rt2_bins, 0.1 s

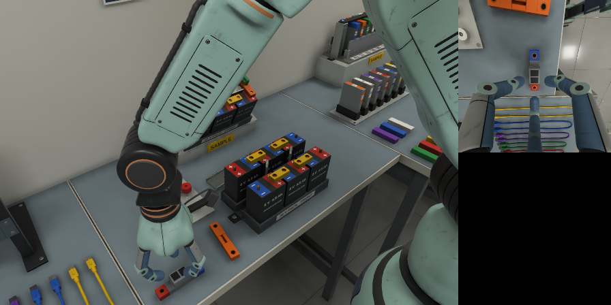R 307 297 67, 0 -1 -100, -82 58 0, 39, tips 0 -28 146, 24 14 147, -24 14 147. Base. Camera -11 444 584, 59 -52 -62, -67 -74 -1

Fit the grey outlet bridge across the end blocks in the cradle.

0 128 128 126 128 128 128 185 128 128 128 128 128 128 128 128 128 128 128 128
